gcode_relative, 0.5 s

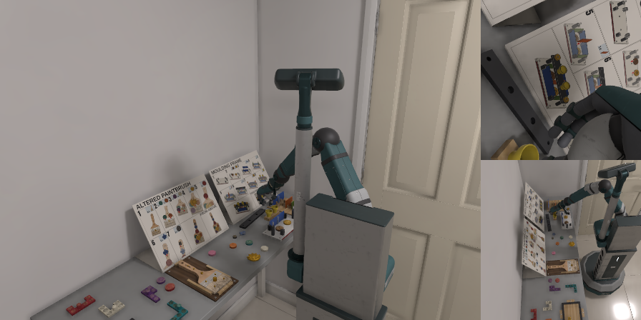R 290 554 95, 36 3 -93, -6 100 1, 22, tips 15 28 125, 24 65 126, 6 65 125. Base. Camera -979 -308 870, 73 59 -33, 62 -78 -3

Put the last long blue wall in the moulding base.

G91 G1 X4.4 Y13.1 Z1.9 A-0.4 B-0.3 C0.6 S22.2
